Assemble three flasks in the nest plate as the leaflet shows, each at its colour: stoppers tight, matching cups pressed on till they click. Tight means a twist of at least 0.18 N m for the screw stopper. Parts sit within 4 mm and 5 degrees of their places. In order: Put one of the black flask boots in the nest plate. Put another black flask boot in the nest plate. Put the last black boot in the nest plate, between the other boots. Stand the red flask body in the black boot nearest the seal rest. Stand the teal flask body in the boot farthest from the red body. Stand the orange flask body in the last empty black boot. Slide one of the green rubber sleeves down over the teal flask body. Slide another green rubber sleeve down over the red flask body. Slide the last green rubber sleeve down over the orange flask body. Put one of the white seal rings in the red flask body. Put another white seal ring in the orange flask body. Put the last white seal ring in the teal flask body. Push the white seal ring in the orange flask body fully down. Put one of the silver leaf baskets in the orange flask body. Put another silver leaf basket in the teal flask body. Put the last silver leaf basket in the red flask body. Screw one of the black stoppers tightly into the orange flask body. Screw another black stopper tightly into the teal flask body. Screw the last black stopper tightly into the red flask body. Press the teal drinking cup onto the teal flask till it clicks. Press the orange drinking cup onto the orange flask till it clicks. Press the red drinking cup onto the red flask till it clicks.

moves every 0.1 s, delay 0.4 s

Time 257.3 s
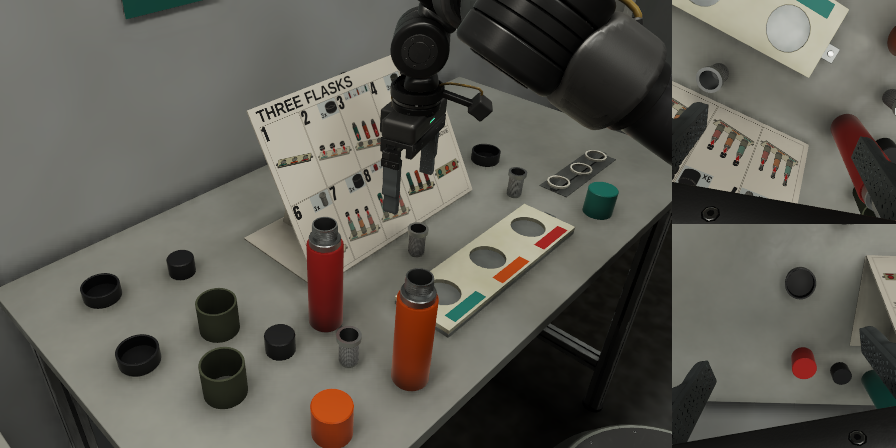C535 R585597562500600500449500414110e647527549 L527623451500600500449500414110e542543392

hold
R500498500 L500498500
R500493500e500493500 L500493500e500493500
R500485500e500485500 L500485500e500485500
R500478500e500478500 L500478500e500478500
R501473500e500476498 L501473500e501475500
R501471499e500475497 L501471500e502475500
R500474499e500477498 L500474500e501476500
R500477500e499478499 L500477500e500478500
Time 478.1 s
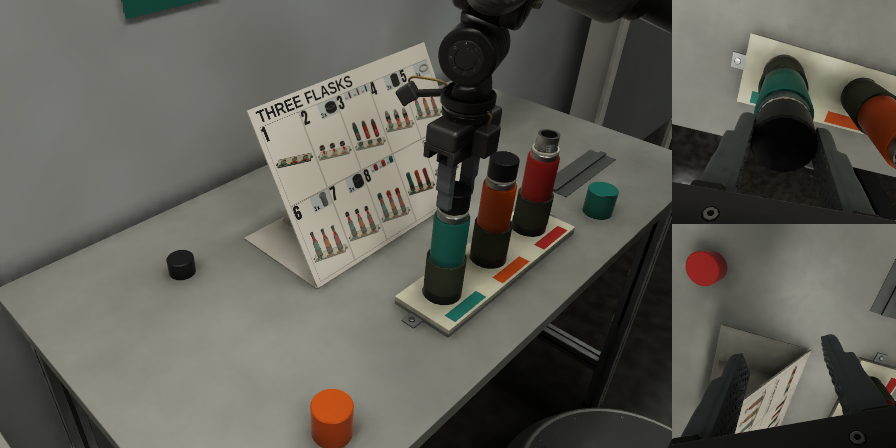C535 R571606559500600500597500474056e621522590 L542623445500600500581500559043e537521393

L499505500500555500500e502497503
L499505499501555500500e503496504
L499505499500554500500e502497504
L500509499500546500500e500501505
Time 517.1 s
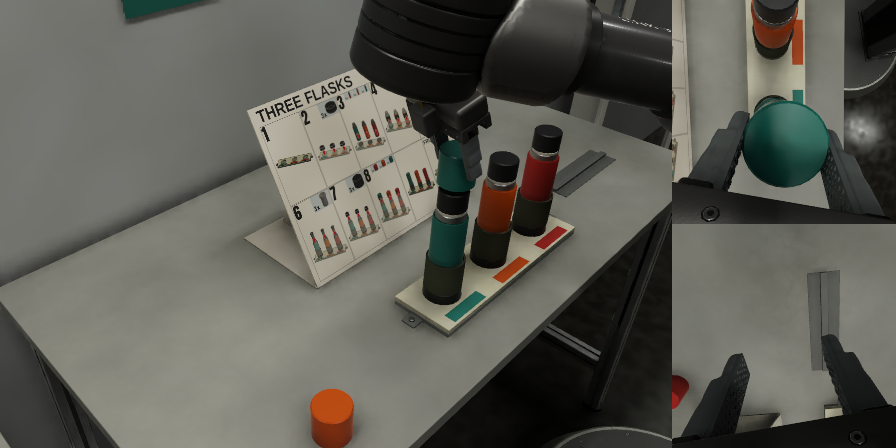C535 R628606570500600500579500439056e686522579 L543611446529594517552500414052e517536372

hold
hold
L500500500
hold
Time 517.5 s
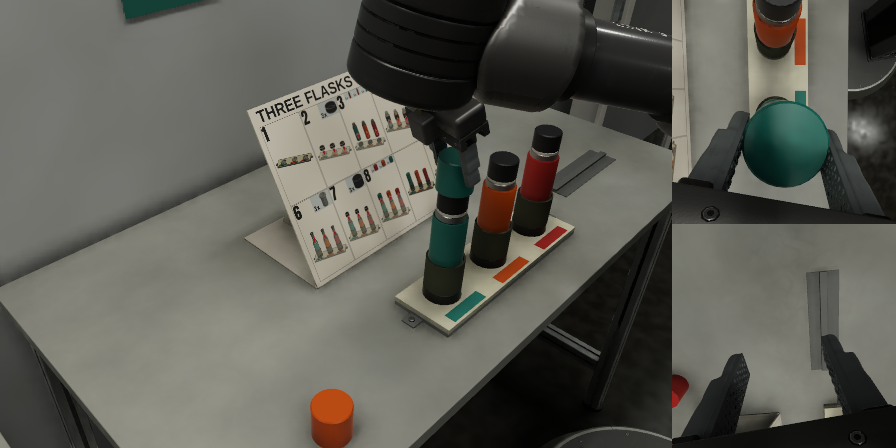C535 R628606570500600500579500439056e686522579 L543614446529594518552500414052e517538373

hold
L500507500
L500515500
L500520499
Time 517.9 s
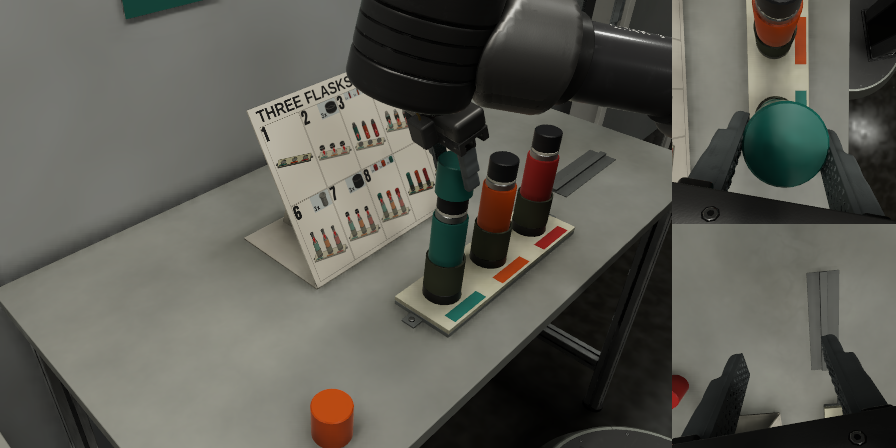C535 R628606570500600500579500439056e687522579 L543614446529594518552500414052e516538373

L500518500
L500512500
hold
hold
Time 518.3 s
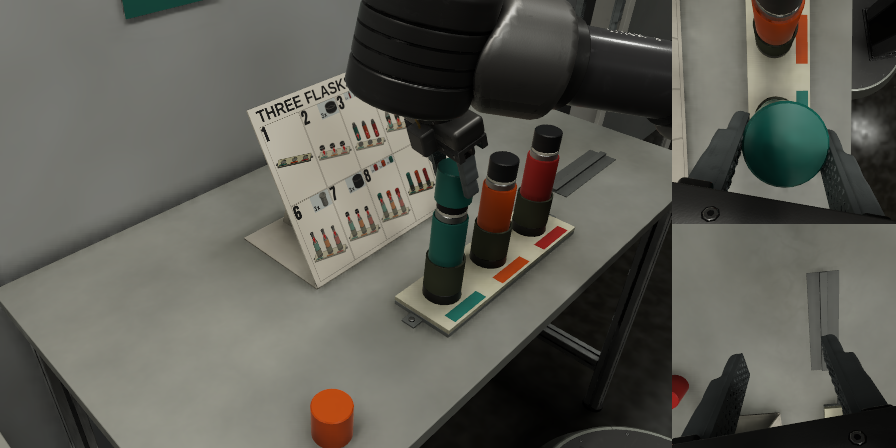C535 R628606570500600500579500439056e687522579 L543619446529594517552500414052e516541373

hold
L500503499
L500507499
L500509500
L500508500
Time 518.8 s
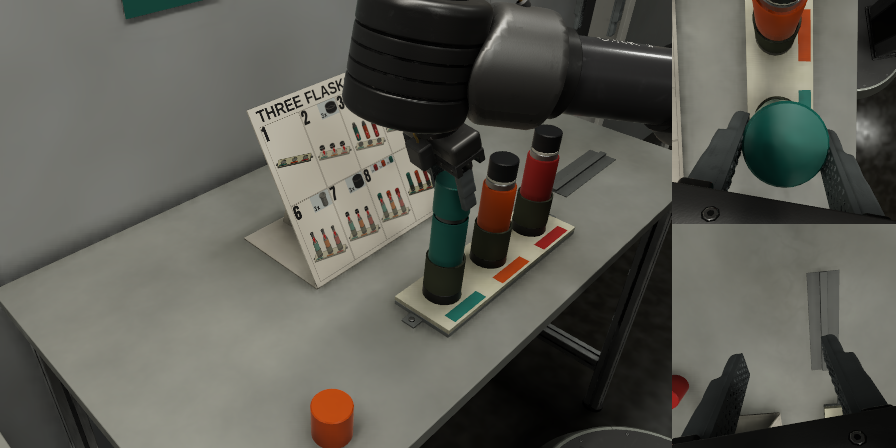C535 R628606570500600500579500439056e687522579 L543622446529594518552500414052e515543374

L500509500e499502501
L500512500e499503502
hold
hold
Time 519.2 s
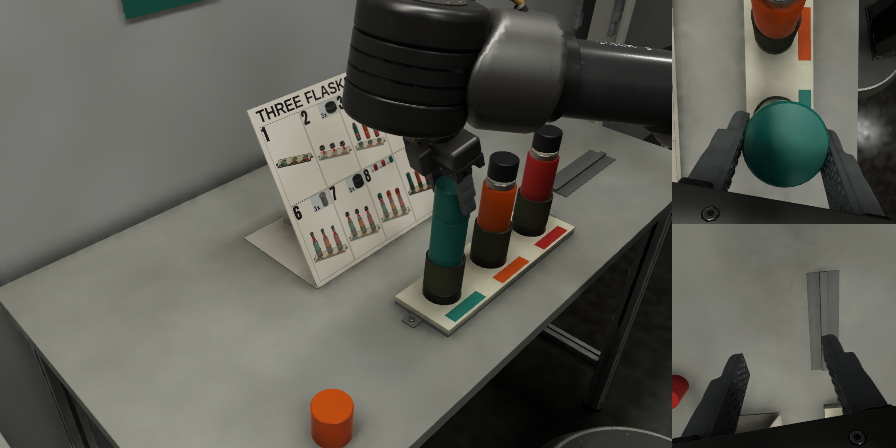C535 R628606570500600500579500439056e686522579 L542624446529594518552500414052e515545374

L500506499
L500501499
L500498500
L500497500
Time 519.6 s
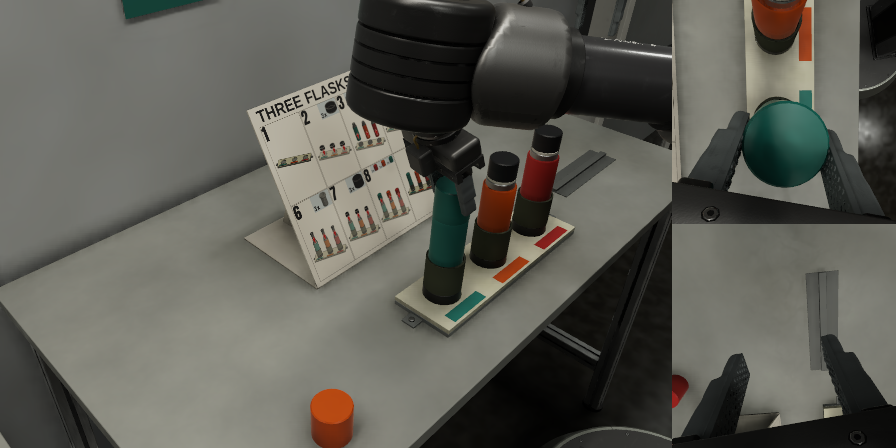C535 R629606569500600500579500439056e686522579 L543624446529594518552500414052e515544374

L500496500
L501497500
hold
hold
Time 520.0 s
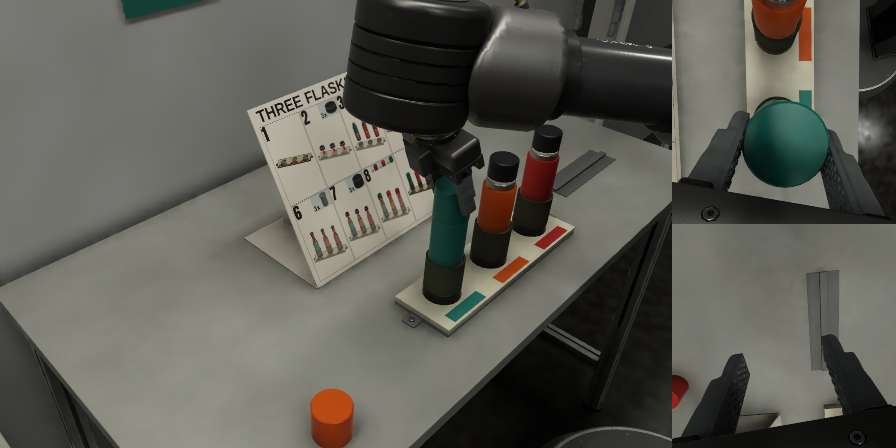C535 R628606570500600500579500439056e687522579 L542624446529594518552500414052e515544374

hold
L500501500
L501502499
L501502499
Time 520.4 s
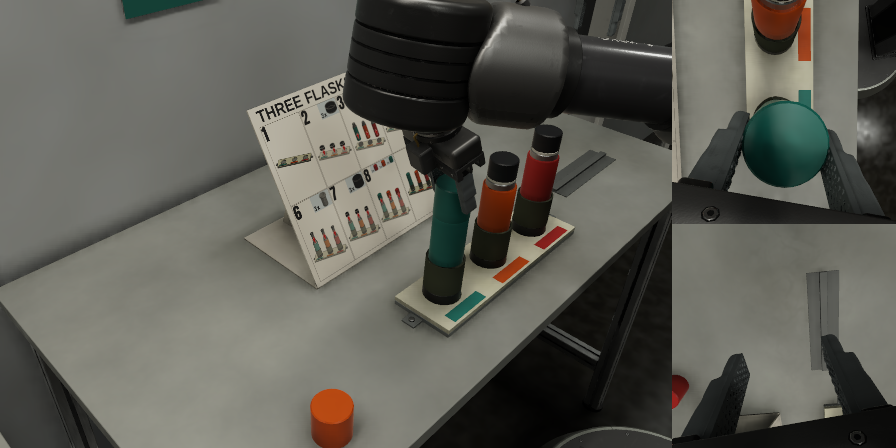C535 R628606570500600500579500439056e687522579 L543623446529594518552500414052e515543374

L500501500500500500515
hold
hold
hold
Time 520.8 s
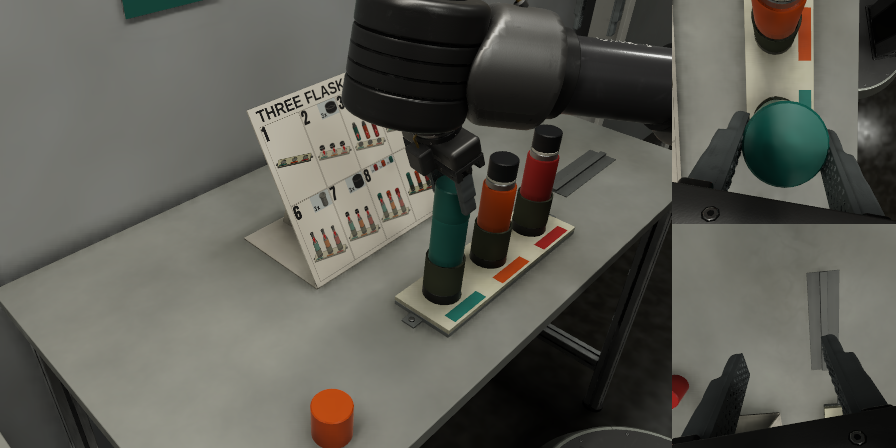C535 R628606570500600500579500439056e686522579 L543624446529594518552500414052e515544374

hold
hold
L500485499500500500505
L498470497
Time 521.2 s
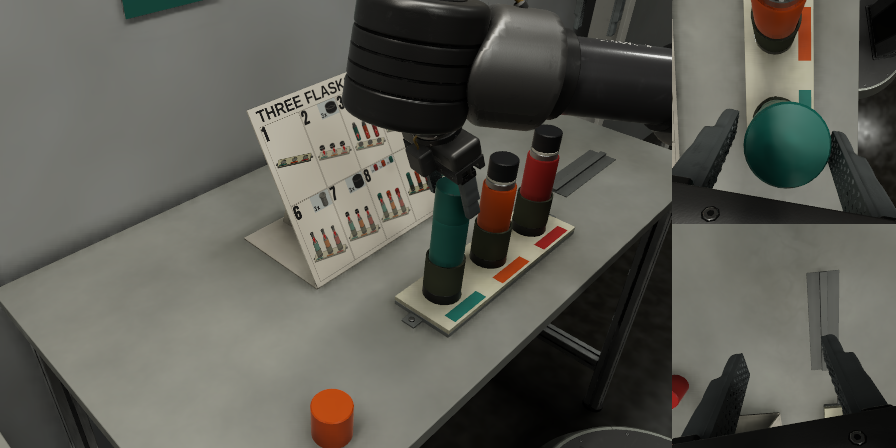C535 R628606570500600500579500439056e686522579 L543624446529594518552500414067e515544374

L491463486498497501500
L483470473496493502500
L475490462494490503500
L471512457494489504500e507504468
L469527456493489504500e506510472
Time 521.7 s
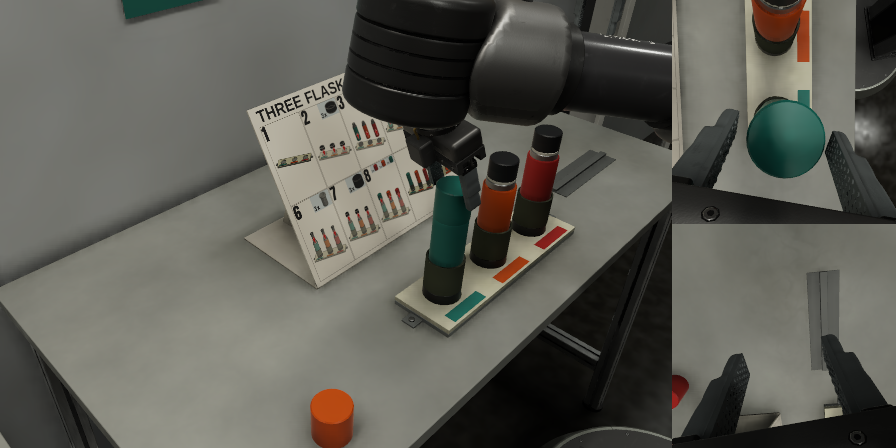C535 R628606570500600500579500439056e686522579 L542617445529594518552500415072e517539371

L469532457494489505500
L471532459494490505500
L472532459494490505500
L472532458494489505500
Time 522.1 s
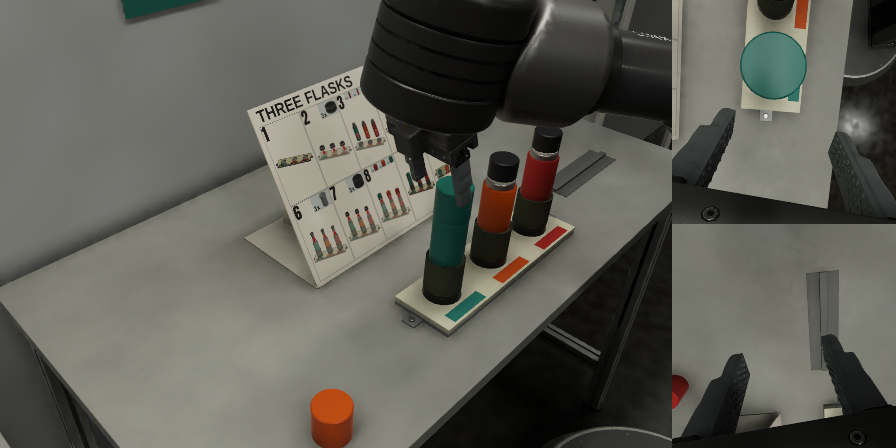C535 R628606569500600500579500439056e687522579 L532615430522596514563497423072e520539358

L471533457495489505500
L471532458495489506500
L471532458495489506500e508513481
L472531459496489506500e508510484
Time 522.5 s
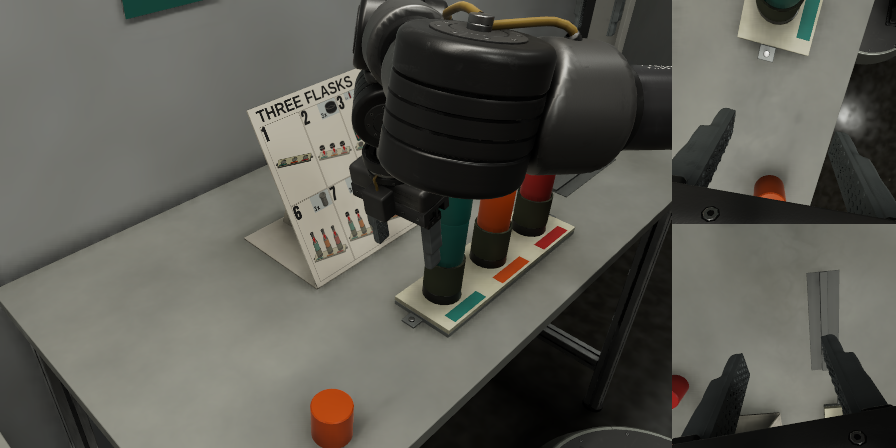C535 R628606570500600500579500439056e687522579 L519630412514599508575495434072e522546348

L472531459496489506500e508511484
L476527464496490505500
L480522471497492504500
L488512485499496503500
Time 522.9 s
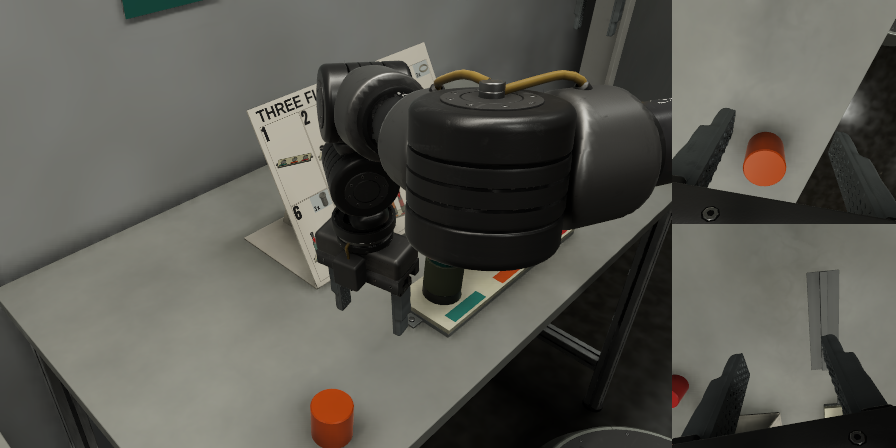C535 R628606570500600500579500439056e686522579 L507642395506600504585497447072e525552340

hold
hold
L500499501
hold
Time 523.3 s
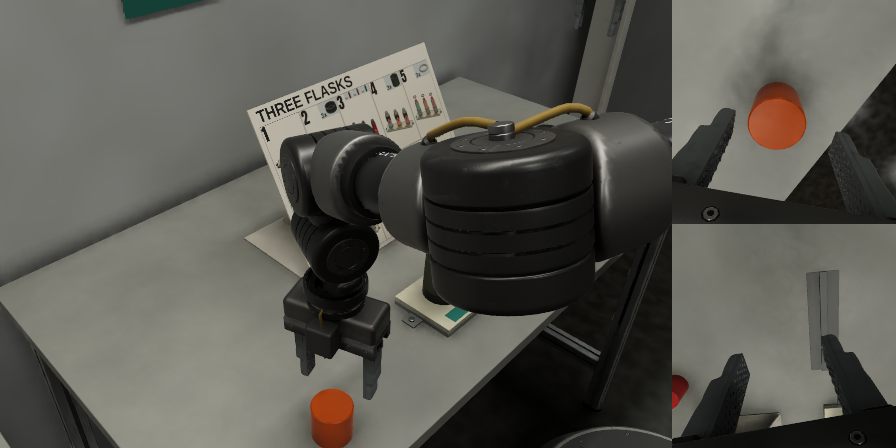C535 R628606569500600500579500439056e687522579 L499651383501600500590499457072e527556336

L500505500
L500514500
L501523500499500501500
L500528500
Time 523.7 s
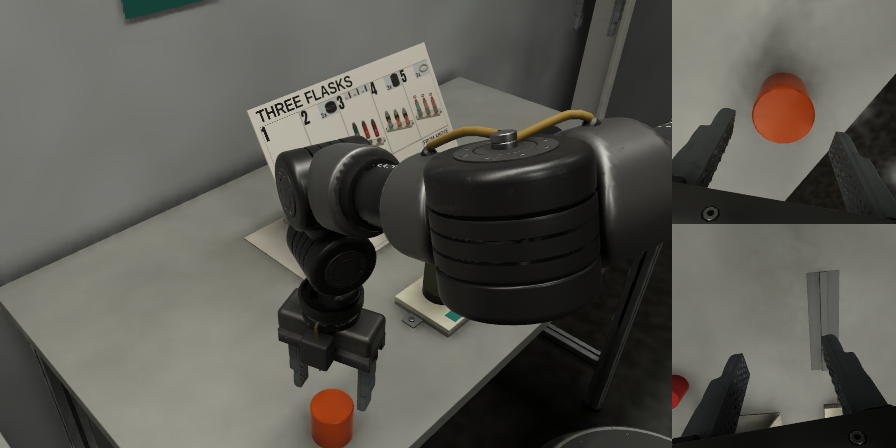C535 R628606570500600500579500439056e686522579 L499651383500600500590500457072e527556336

L500527500
L500522500
L500513500
L501506500501500500500
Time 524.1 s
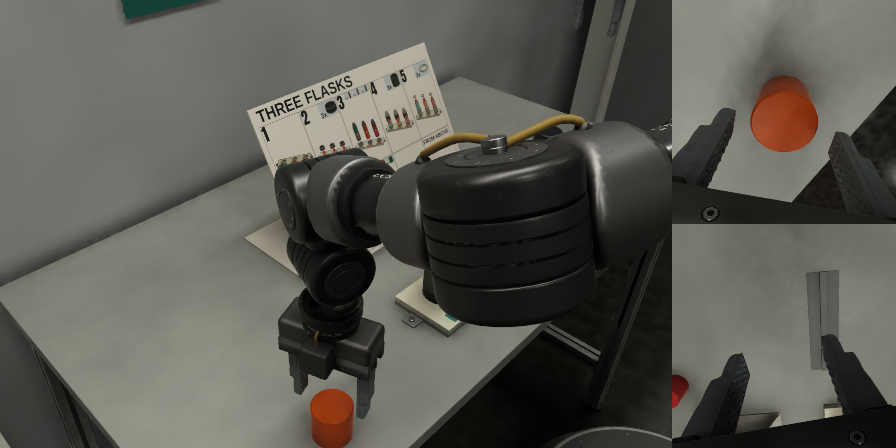C535 R628606570500600500579500439056e686522579 L499658383500600500590500457072e526559338

hold
hold
L500499500500500500469
hold
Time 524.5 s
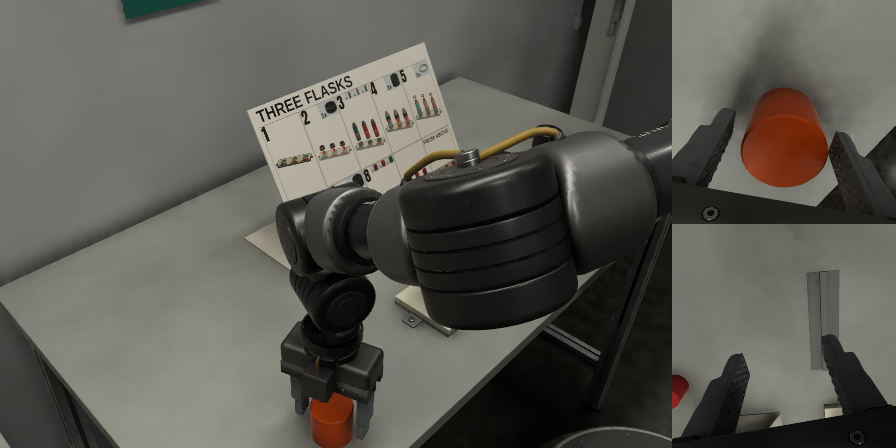C535 R628606570500600500579500439056e686522579 L499666383500600500590500457072e525562340

hold
hold
hold
hold
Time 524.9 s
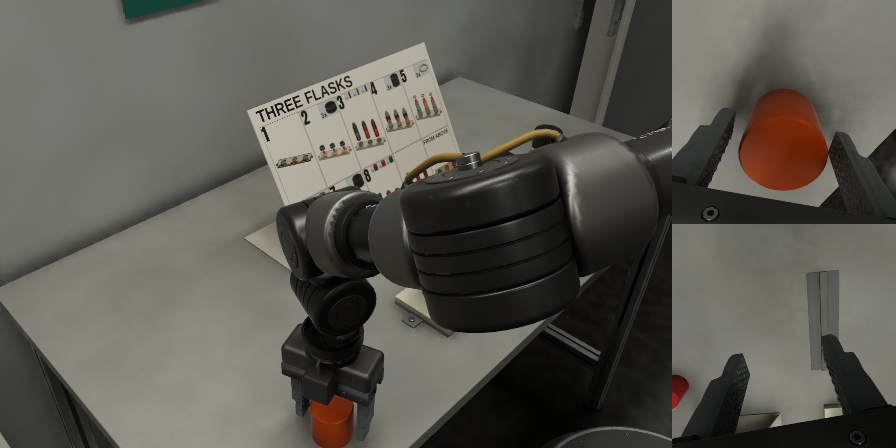C535 R628606570500600500579500439056e686522579 L499666383500600500590500457071e525561340

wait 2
L504485506
L508470513
L515459523
L520457531
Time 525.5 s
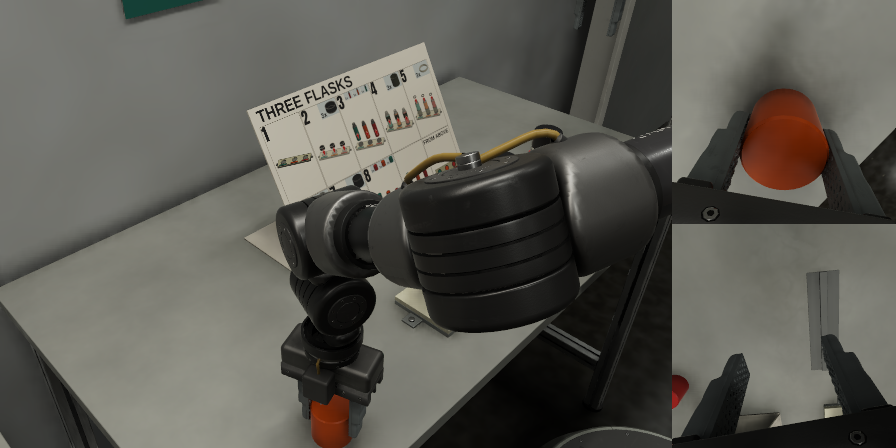C535 R628606570500600500579500439056e686522579 L499666383500600500590500457053e525561340

L523456536e492477517
L524457537e491476521
L524457537e491474523
L524458537e492469527
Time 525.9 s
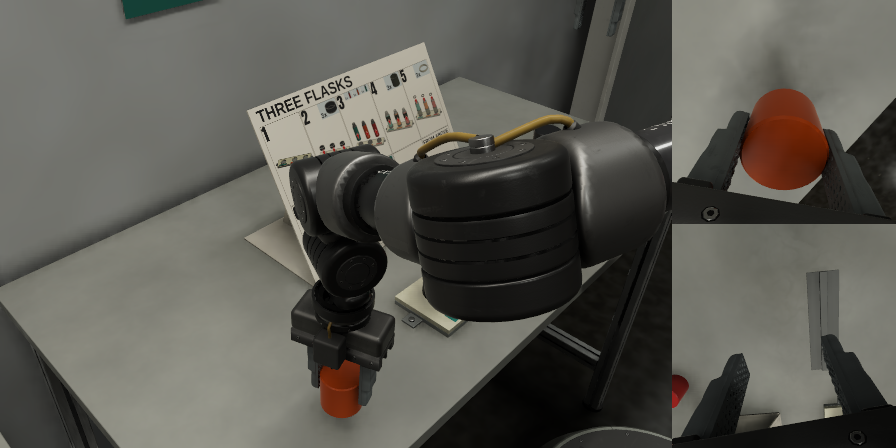C535 R628606569500600500579500439056e686522579 L505652391499600500590501457053e525557340

L524457538e492465532
L525457537e496458534
L525457538e498459535
L525458537e502458535
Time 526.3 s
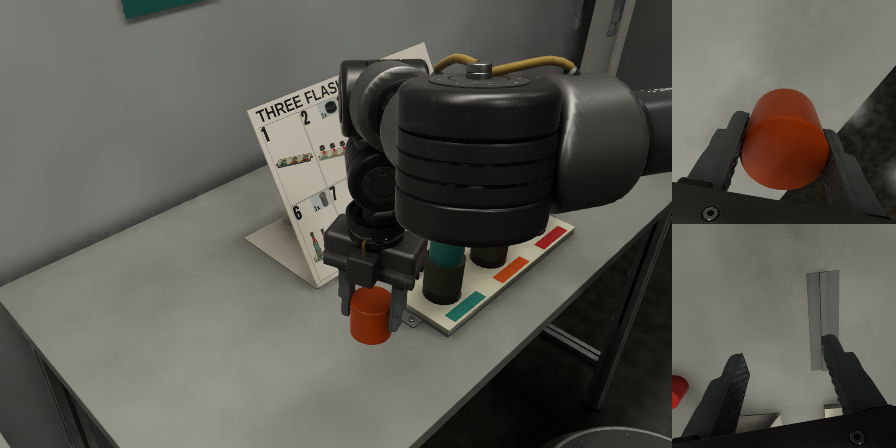C535 R628606570500600500579500439056e687523579 L514635406499600500590501457053e522546349

L525460538e505458537
L526464540e507461540
L529474545e505470546
L531485548e504480552
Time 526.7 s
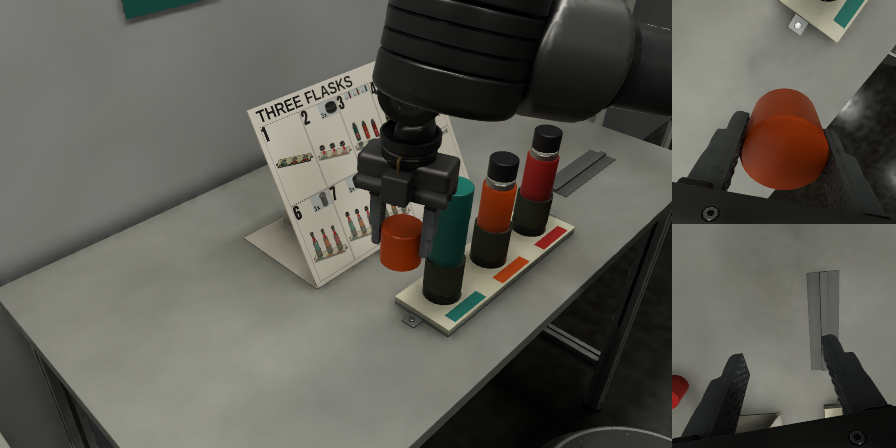C535 R628606570500600500579500439056e686522579 L525616422499600500590501457053e521530363

L532495550e504487556
L533500550
L534503551
L532503550
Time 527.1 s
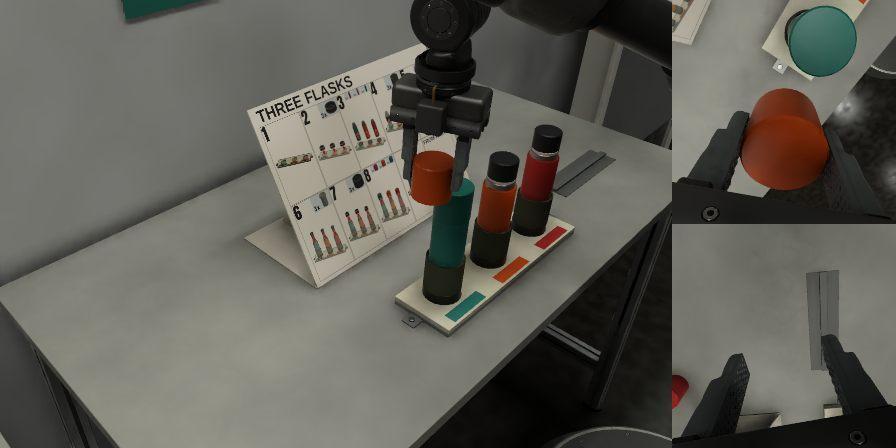C535 R628606570500600500579500439056e686522579 L536607440499600500590501457053e523517381

L529503544
L523502535
L513502519
L504501507
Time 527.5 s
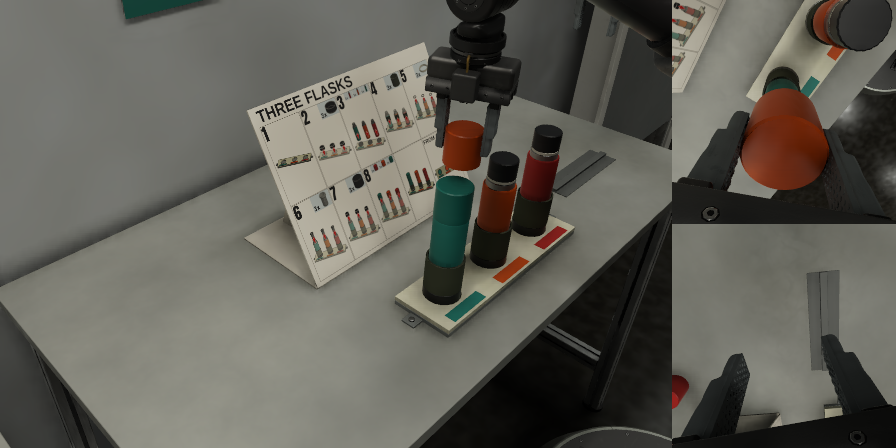C535 R628606570500600500579500439056e686522579 L549608460499600499590500457053e526515405

L500500499
Le501497499
hold
hold
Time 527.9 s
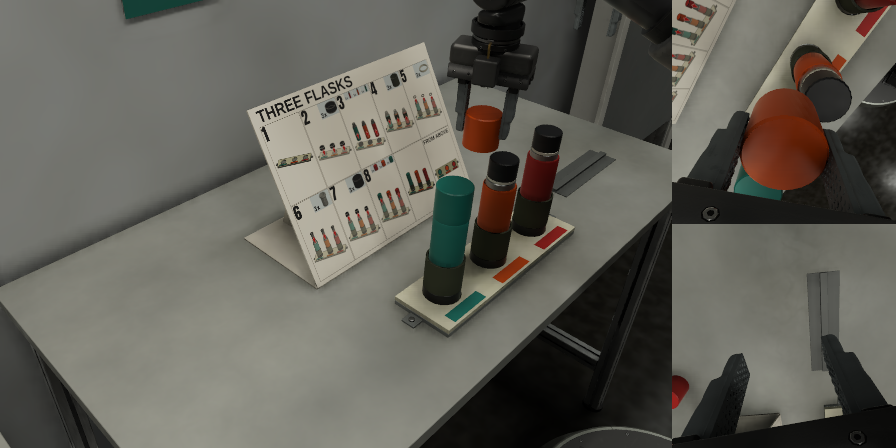C535 R628606570500600500579500439056e686522579 L554608467499600500590500457053e529516416

hold
L511501500
L522503499
L525505499
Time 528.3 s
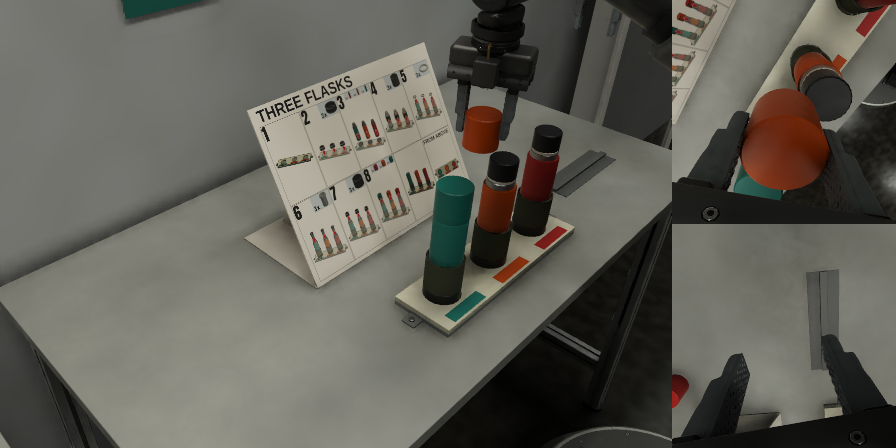C535 R628606570500600500579500439056e686522579 L554608467500600500590500457053e529515415

L520506500
L513507500
L507508500
L502508499
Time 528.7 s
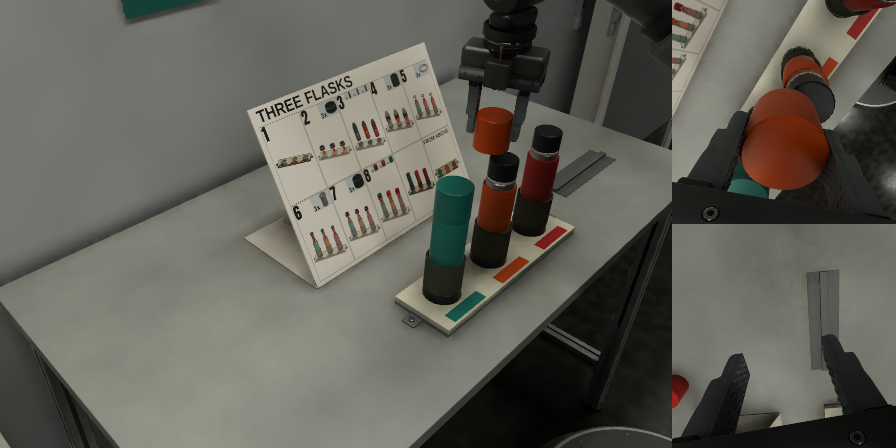C535 R628606570500600500579500439056e686522579 L561610467499600500590501456053e531515419

L500507499
L500507500
L501507500
hold
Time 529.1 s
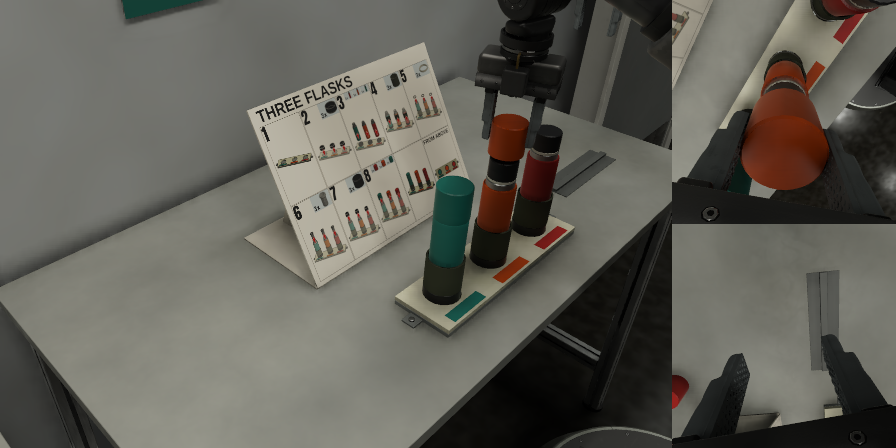C535 R628606570500600500579500439056e687522579 L564612467500600500590500457053e531517422

hold
hold
L500507500
L500515500
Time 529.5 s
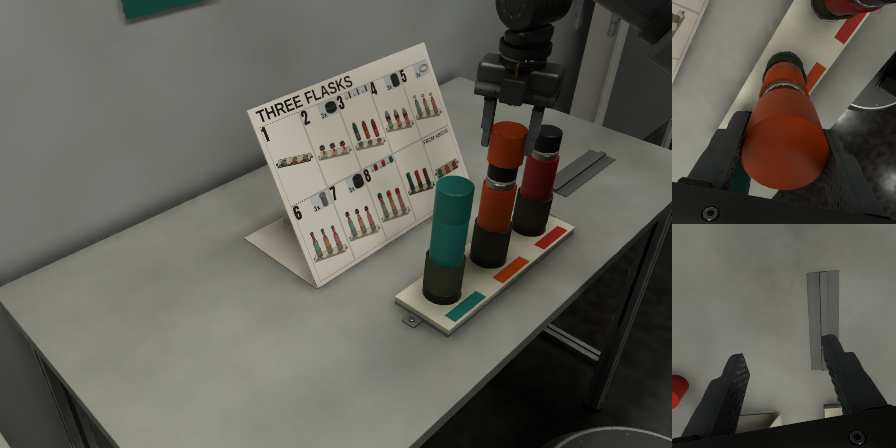C535 R628606570500600500579500439056e687522579 L564615467500600500590500457053e530519423

L500520500
L499519500e498511506
L499512500
hold
hold
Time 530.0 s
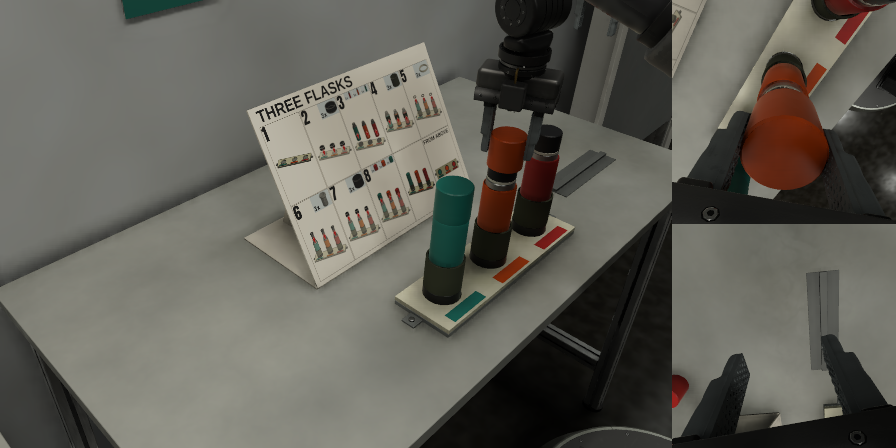C535 R628606570500600500579500439056e687522579 L564619467500600500590500457053e529523425

hold
hold
L500503500
L500507500
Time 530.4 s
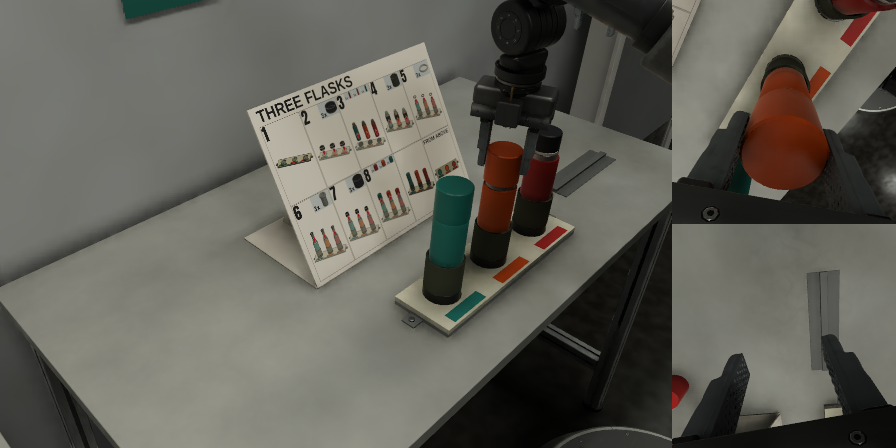C535 R628606570500600500579500439056e687522579 L564623467500600500590500457053e529524426

L501509499
L500508500
L500508500
L500511500
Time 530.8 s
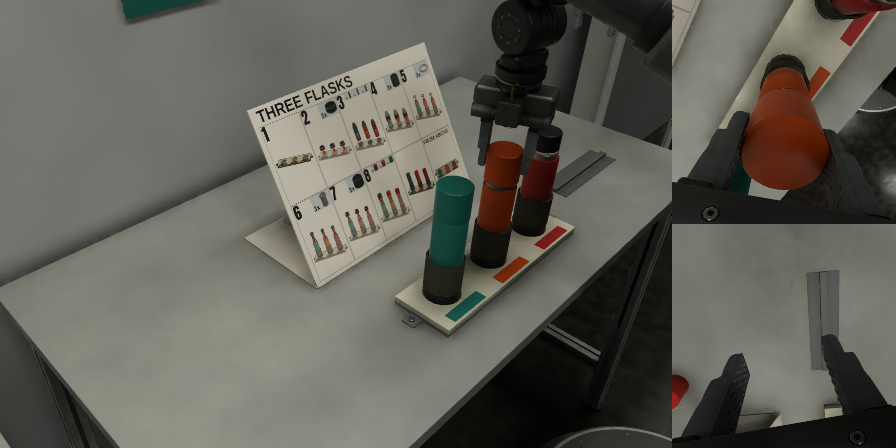C535 R628606570500600500579500439056e687522579 L564624467500600500590500457053e529525426

L500512499
L500510500
L500506500
L500501500
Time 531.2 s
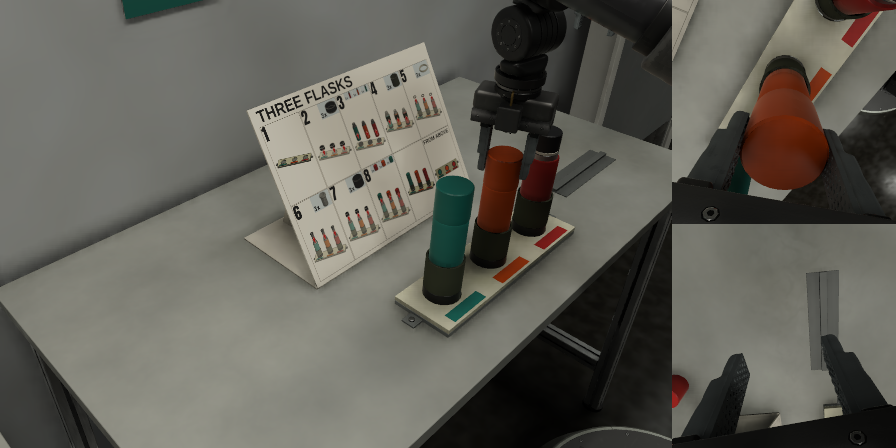C535 R629606569500600500579500439056e686522579 L564625467499600500590501457053e529527427

L500498500
L500496500
hold
L500497499
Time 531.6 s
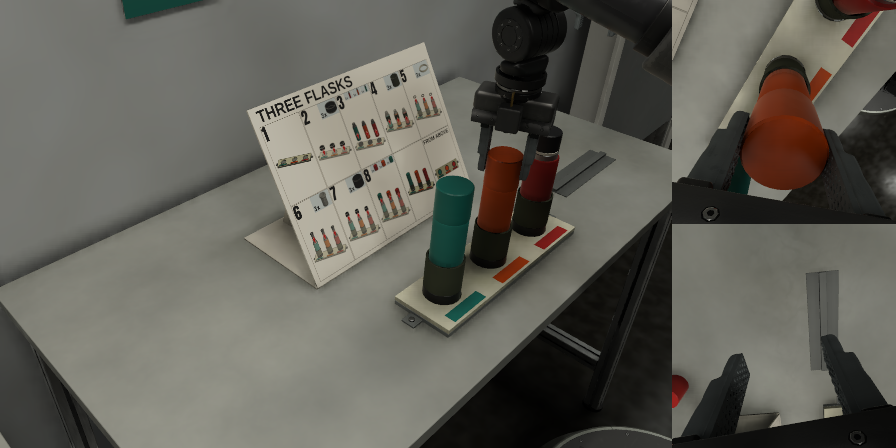C535 R628606569500600500579500439056e687523579 L564625467499600500590501457053e529526427

hold
hold
hold
L500501501
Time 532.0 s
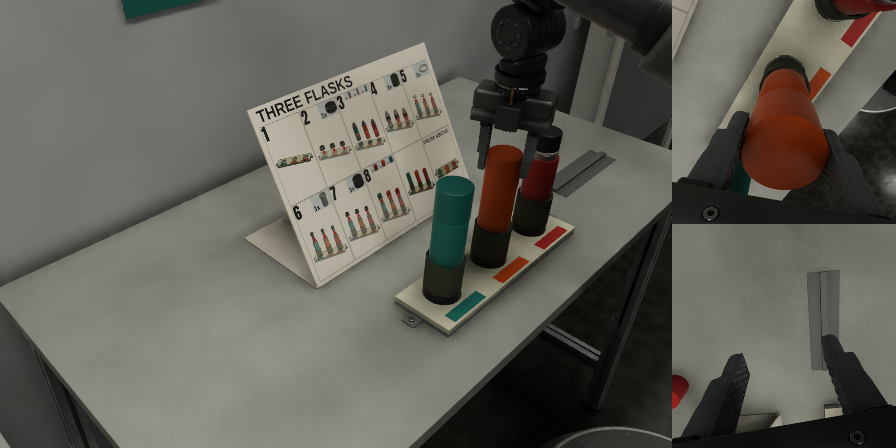C535 R628606570500600500579500439056e687522579 L564624467500600500590500457053e529526426

L500502501
L500502500
L500502500500500500514
hold
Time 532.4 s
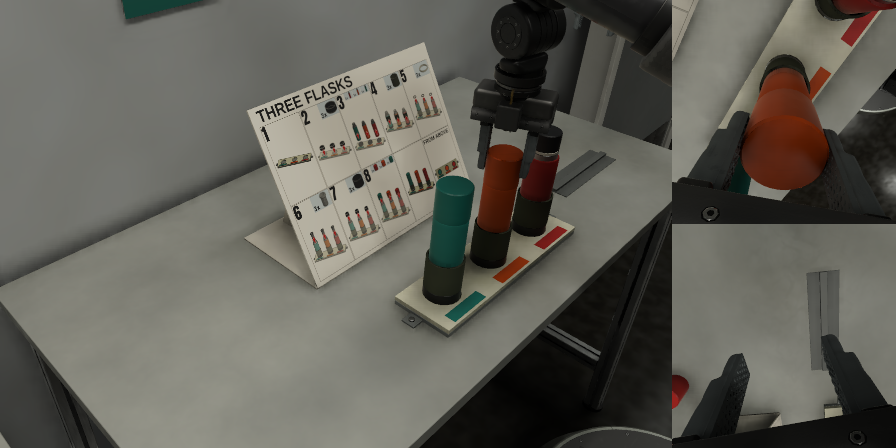C535 R628606570500600500579500439056e687522579 L564624467500600500590500457053e529526426

hold
hold
hold
hold
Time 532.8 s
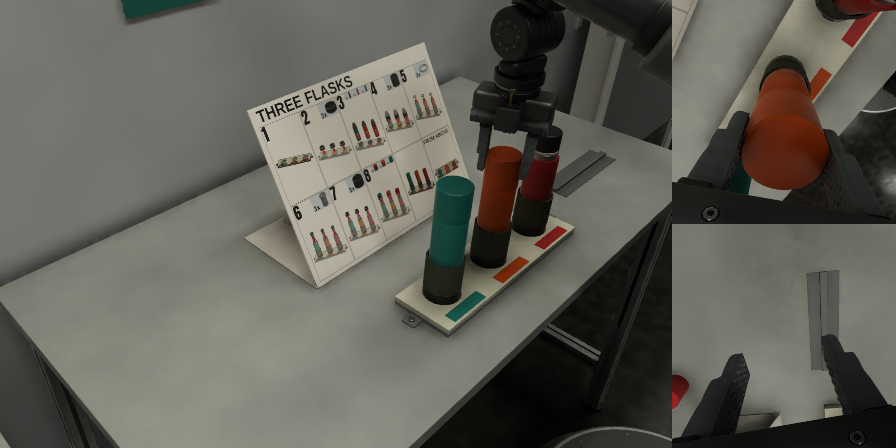C535 R628606570500600500579500439056e687522579 L564625467500600500590500457053e529527427

R487507502501495501516 L500485499
R473514504503489501500 L498469497
R460522507505484502500 L490460489
R454525507506482502500 L480463479
R451527507506481502500e452508496 L470475468e491482450
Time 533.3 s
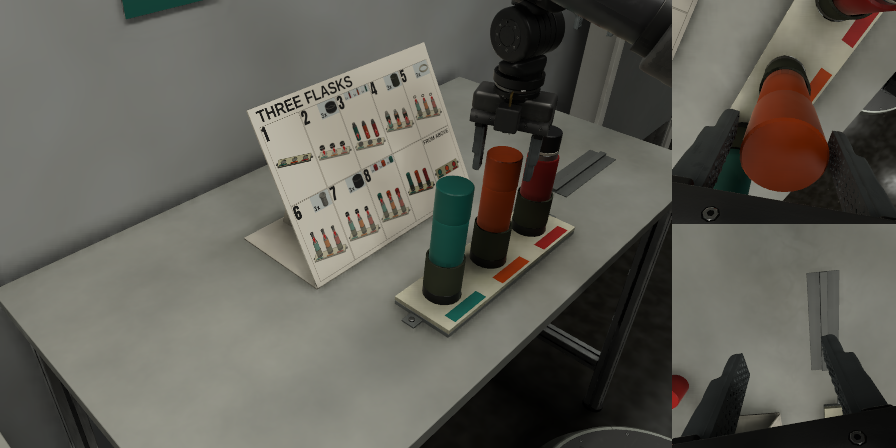C535 R628606570500600500579500439056e685523579 L564625467500600500590500457067e529526426

R449527507507480502500 L463487461e487492444
R450526508507480502500 L461496457e487501444
R450527508507480501500 L460497457e489505443
R450527509507480501500e455521490 L461497459e492505443
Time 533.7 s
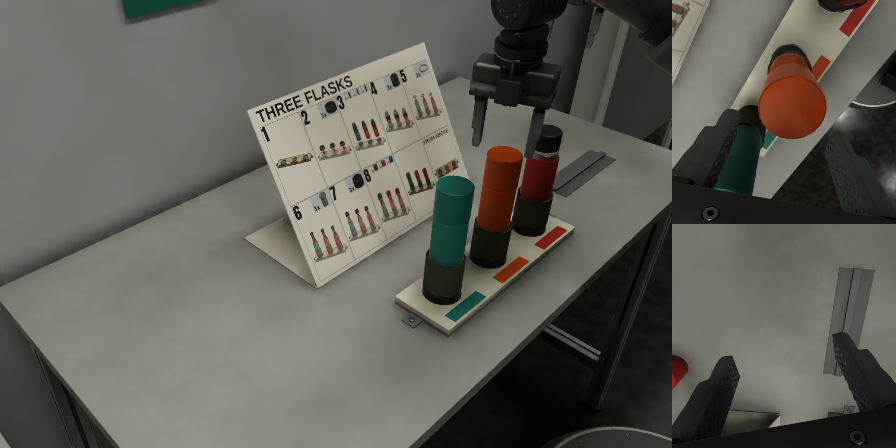C535 R612615573498600506590505457072e668525578 L559610462499600500590501456067e528516411

R450527509507480501500e457527490 L461496458e496507444
R451527509508480500500 L461496458e499508446
R451527508508480500500 L461496458e501509449
R450526508508480500500 L461497458e503510452
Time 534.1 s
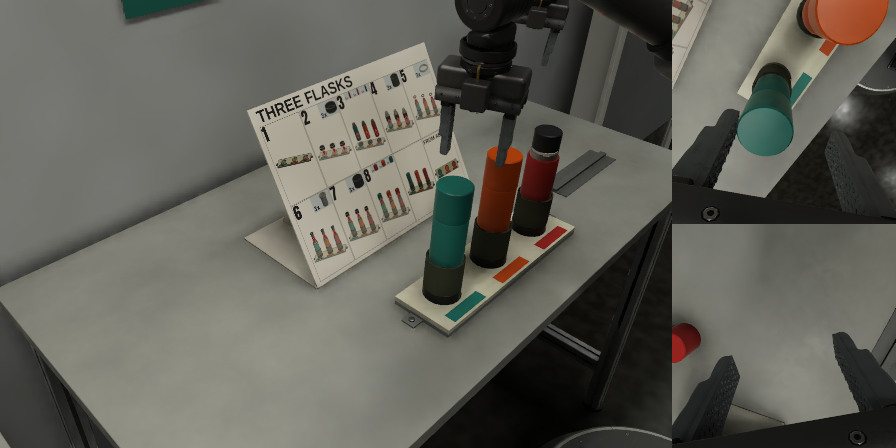C535 R593625576494599513598508484072e649531574 L543608445500600500590500457067e523517388

R450526509508481499500e459530478 L462497459e505510457
R450526509509481499500e460534475 L467498465500500500500e509501466
R451526508509481499500e462536472 L474497473e509497476
R459523507508484499500e467531472 L485498485
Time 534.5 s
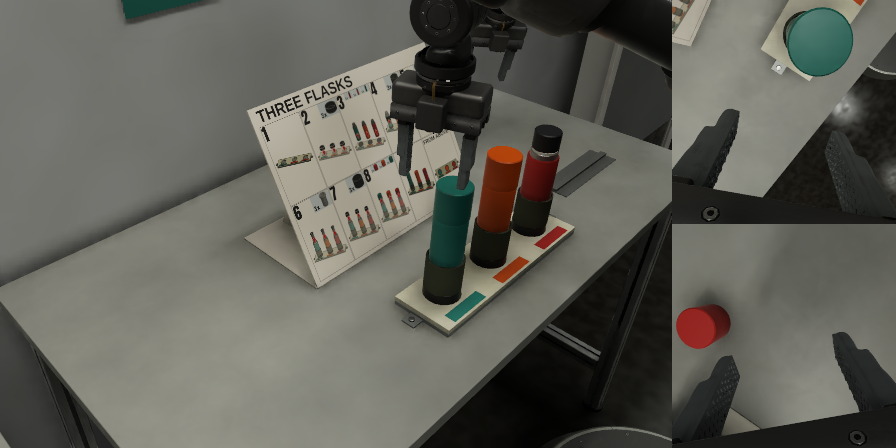C535 R573636579490597520599508512072e632541568 L528607428500600500590500456067e523521367

R468518506506488499500e474527476
R481510504504493500500
R492503502502497500500
hold
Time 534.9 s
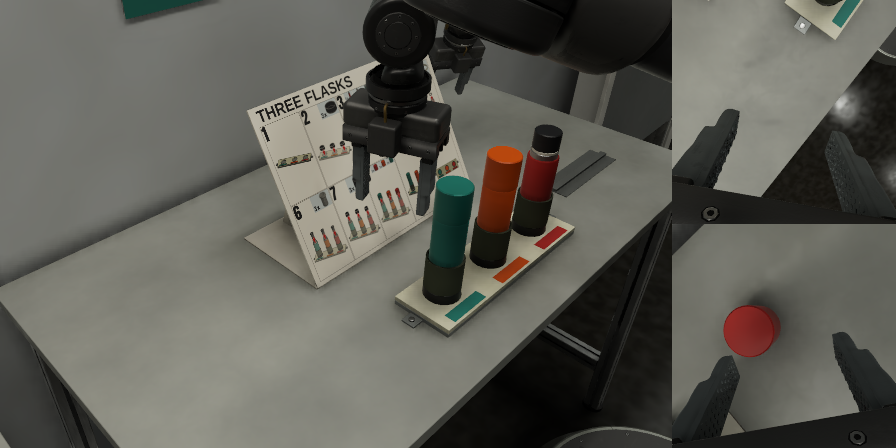C535 R554647582486595527593503538072e617554557 L515606415501600501590500456067e526521356

L501499500
R501500500
R500505500
R500515501
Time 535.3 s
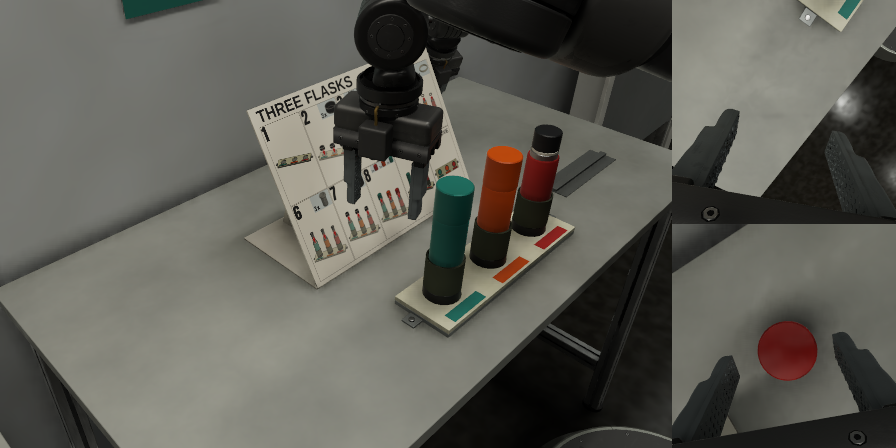C535 R547650583485594530589500545072e612558553 L515606415500600500590500456067e526521356

R500524501e498523497
R500529501
R501528501
R500522500
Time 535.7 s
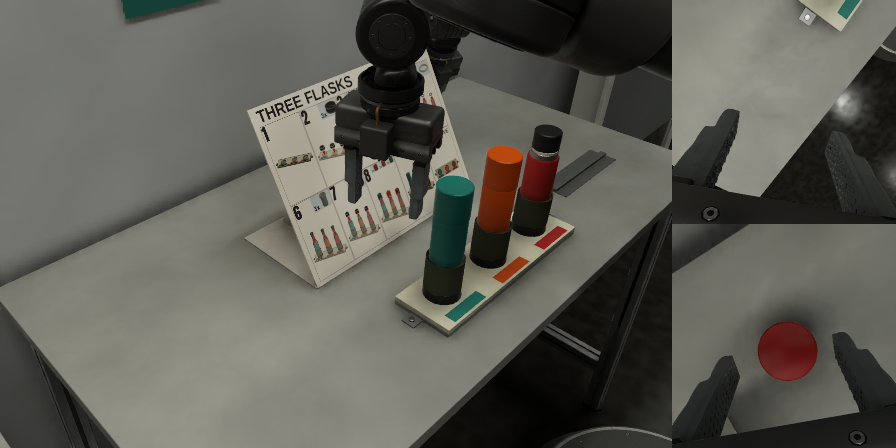C535 R547653583484594530589500546072e612560552 L515606415500600500590500456067e526521356

R500513500
R500505499
hold
hold
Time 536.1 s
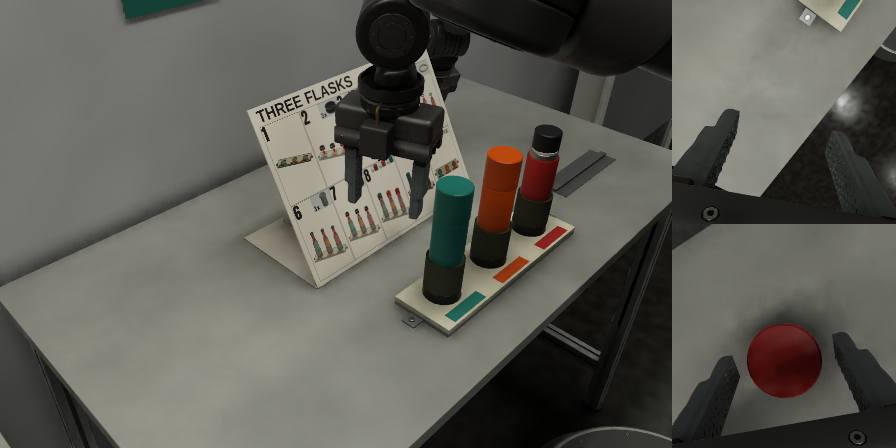C535 R547662584485594530589500545072e611569550 L515606415500600500590500456067e526521356

R500500501500500500469
hold
hold
hold
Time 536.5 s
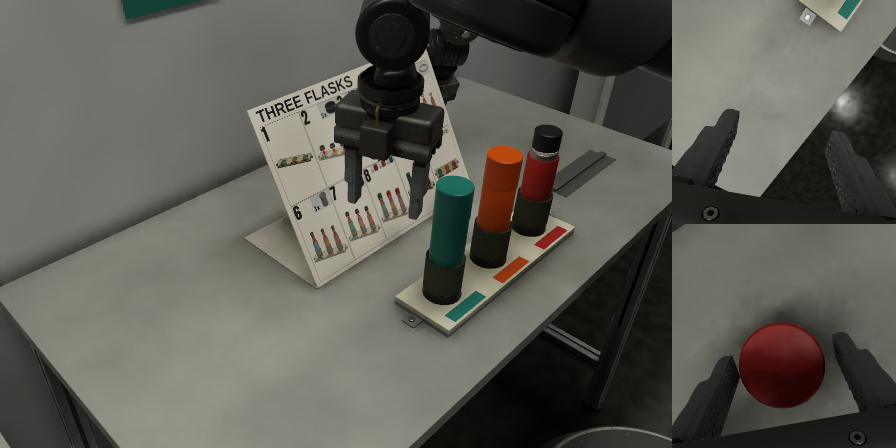C535 R547664584484594530589500546072e611570550 L515606415500600500590500456067e526521356

hold
hold
hold
hold
